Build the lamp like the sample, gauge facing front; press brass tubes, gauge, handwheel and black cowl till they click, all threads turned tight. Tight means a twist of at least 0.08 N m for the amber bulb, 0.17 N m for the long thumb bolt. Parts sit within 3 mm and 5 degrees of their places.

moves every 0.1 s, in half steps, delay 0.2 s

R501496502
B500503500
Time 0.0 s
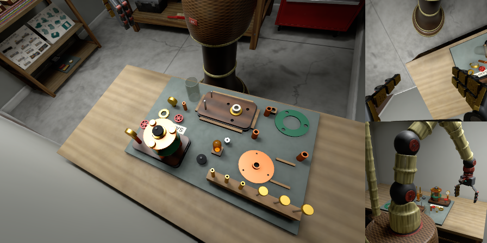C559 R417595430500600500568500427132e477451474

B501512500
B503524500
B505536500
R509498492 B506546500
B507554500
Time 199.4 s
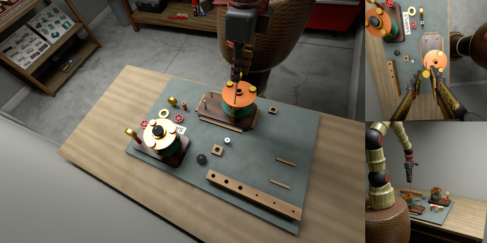C559 R522591335500600500547500588022e548454411

R500476503
R496480498
R494480492
R495486494
hold
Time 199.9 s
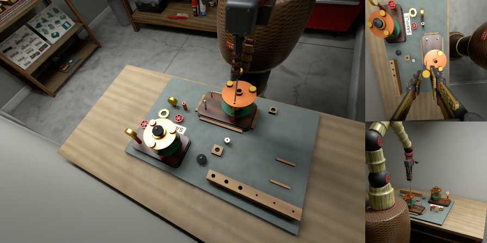C559 R521586335500600500547500588022e549453414

hold
hold
R505502512
R507510515500500503500
R506514511
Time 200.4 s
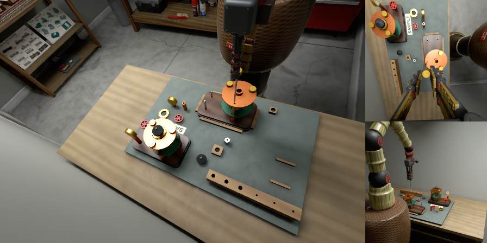C559 R521586334500600500547500588022e549453413

R502512506
R500508503
R500504503
R500500503
R501502504
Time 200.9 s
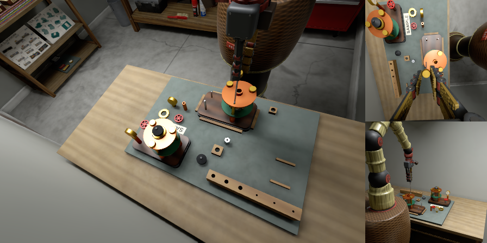C559 R522589335499600500547501588022e549454413

R501508504
R501512504
R500508503
hold
hold
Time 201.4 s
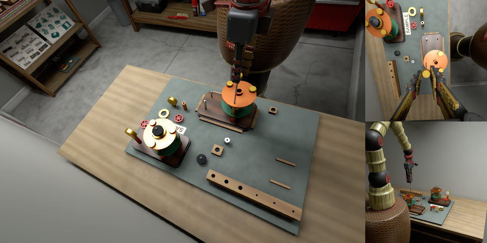C559 R522592335499600500547501588022e549455412

hold
R500514503
R500536503
R500560503
R500574503
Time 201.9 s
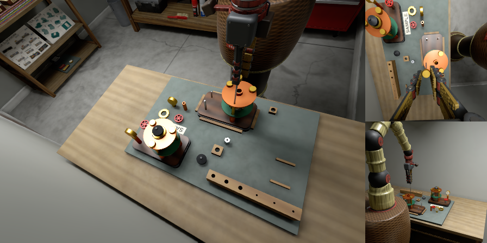C559 R522595335499600500547501588022e548455411

R499580506499500498500
R499574506
R501562504
R501550504
R501534504
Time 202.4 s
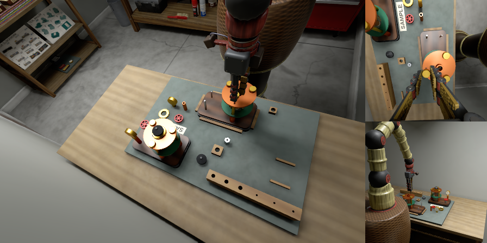C559 R522615335500600500547500588022e544464400

R501520504
R501508504
hold
hold
R501500504502542499500
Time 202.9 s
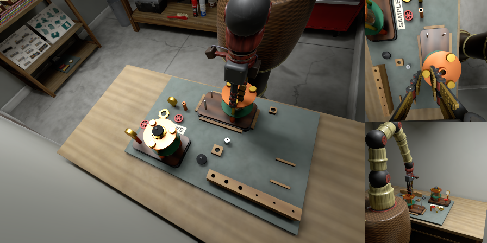C559 R522622335499600499547501588022e543469395

R501498504502584499500
R501498504500602497500
R502498506500604497500
R502498506499604498500
R502498506500604500500
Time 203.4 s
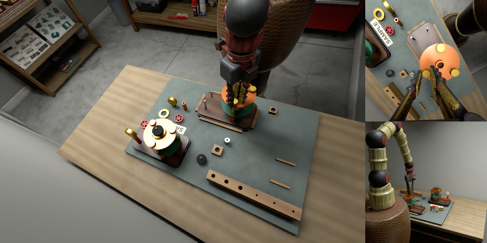C559 R522622335499600499588501548022e543469395

R502498506500604497500
R502498506499604498500
R502498506500604500500
R502498506499604498500
R502498506499604498500
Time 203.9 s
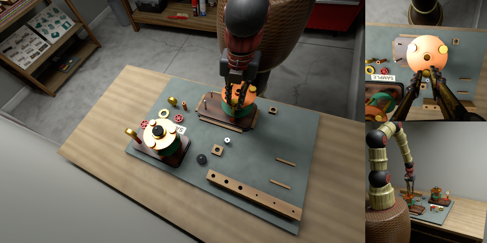C559 R521622335499600499590501456022e543469395

R502498506499604498500
R502498506499604498500
R504498505499604498500
R504498505499604498500
R504498505499604498500
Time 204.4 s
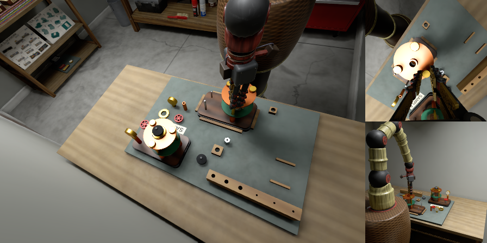C559 R521622335499600500516500401022e542468395

R504498505499604498500
R504498505497604500500
R504498505497604500500
R504498505497604500500
R504498505499604498500
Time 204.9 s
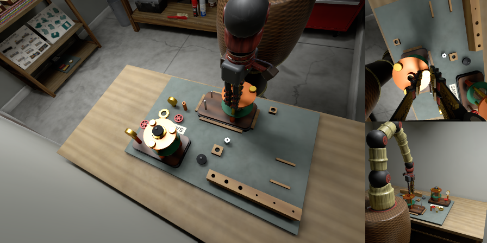C559 R521622335499600500429500429022e542468394

R504498505500598500500
R504498505500562500500
R504498505500524500500
hold
hold
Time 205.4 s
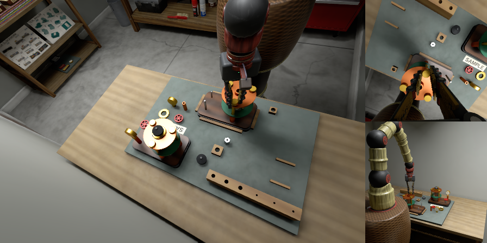C559 R522622335500600500400500496022e542468394

R500496503
hold
hold
hold
R500496503500500500510
R500496503500500500508
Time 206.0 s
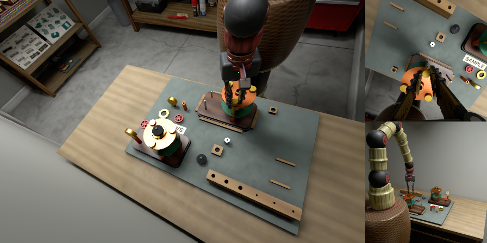C559 R522622335500600500400500497022e542468394

hold
hold
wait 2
R501498504500498500500
R501496504500466500500
R504496505500424500500
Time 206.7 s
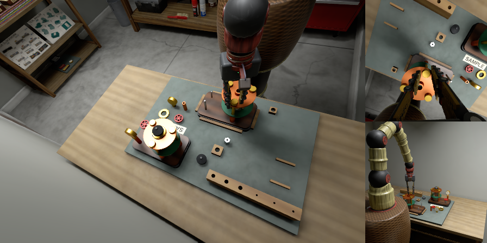C559 R521622335500600500400500497030e542468394

R503494503500400500500
R501492504500394500500
R500492503499394498500
R500492503499396498500
R497492503500396500500
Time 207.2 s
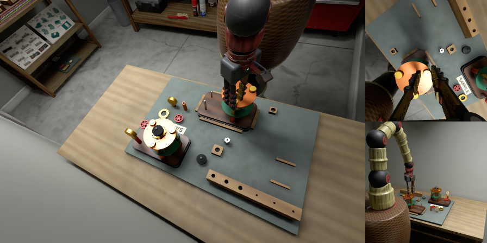C559 R522622336499600500423500437030e542468394

R498492501500394500500
R500494503500394500500
R501494504500396500500
R500492503500396500500
R500492503500394500500
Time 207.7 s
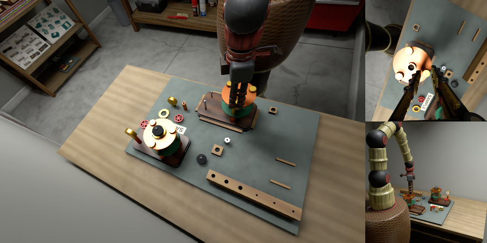C559 R522620335500600500509500400030e542467395

R500492503500394500500
R501492504500394500500
R501494502501396502500
R501496502501396502500
R501496502500394500500
